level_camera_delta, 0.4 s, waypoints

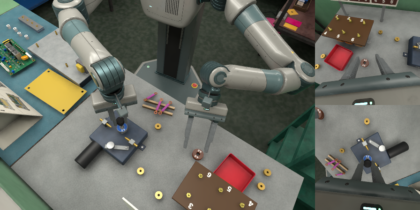R -116 686 363, 0 100 1, -96 0 -29, 27. L 153 713 280, -13 81 -57, -98 -1 21, 62. Base. Camera 797, 2 85 53, 100 -3 0

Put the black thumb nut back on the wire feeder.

R501507498499496500473 L520505494500498500500 B500500500
